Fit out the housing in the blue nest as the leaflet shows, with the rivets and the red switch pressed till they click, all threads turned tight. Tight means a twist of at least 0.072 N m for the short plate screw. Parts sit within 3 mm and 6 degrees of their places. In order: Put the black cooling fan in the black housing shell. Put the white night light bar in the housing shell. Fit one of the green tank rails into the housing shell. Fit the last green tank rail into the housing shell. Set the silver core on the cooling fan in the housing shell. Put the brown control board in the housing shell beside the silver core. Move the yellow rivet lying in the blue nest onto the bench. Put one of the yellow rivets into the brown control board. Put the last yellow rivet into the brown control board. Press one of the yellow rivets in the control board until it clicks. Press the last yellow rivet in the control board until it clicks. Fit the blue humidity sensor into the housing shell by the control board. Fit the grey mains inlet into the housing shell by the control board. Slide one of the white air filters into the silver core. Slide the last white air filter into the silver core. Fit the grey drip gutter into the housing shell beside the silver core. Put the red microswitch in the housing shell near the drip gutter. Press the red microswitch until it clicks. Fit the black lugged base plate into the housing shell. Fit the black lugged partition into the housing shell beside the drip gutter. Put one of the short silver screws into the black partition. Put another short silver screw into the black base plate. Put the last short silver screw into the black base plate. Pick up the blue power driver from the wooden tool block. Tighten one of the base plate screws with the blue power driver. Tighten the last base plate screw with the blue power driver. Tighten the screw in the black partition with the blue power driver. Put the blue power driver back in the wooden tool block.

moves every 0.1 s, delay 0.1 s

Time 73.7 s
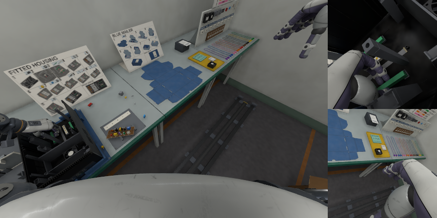C554 R597543340500600500501500600096t515488623i521606624m504606625r487607622l472604602e628509240 L343650310477597490429477433011t514467624i523441625m506440625r490457555l478458551e357552238 E500554

L500485500
L500473500m500499500r500501502l500501501
L501463500t501501500r500502506l500502505
L500452500i500499500r500502504l500501504
L501446500r500502506l501501506
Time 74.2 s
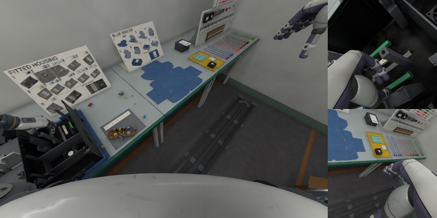C554 R597543340500600500501500600096t515488623i521606624m504606625r487607622l472604602e628509240 L343643310477597491429477433013t514467624i523439625m506439625r490457557l478459551e357547235 E500554

L500443501r500501505
L500446500l501501504
L500455500r500500502
L500468500r500500502
L500484500r500500501
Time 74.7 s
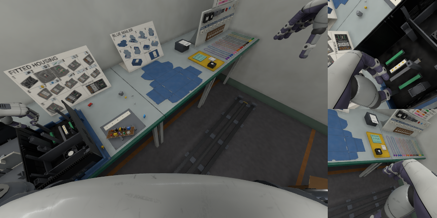C554 R597543340500600500501500600096t515488623i521606624m504606625r487607622l472604602e628509240 L343616311477597491430477433014t515468624i523438625m506439625r490460565l479461559e359538228 E500554

hold
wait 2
L500500500
hold
R497500500501501502500
R493500501501501506500
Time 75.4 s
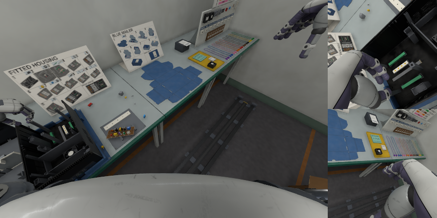C554 R597543340500600500501500600096t515488623i521606624m504606625r487607622l472604602e628509240 L343610311477597490430477433014t515468624i523438625m506439625r490460566l479461560e359537227 E500554

R488500502502502510500e502503499
R484500503502503514500e502503498
R478498504503505519500e503504497
R474496504503506524500e504507497
R471492504503508529500e505509496
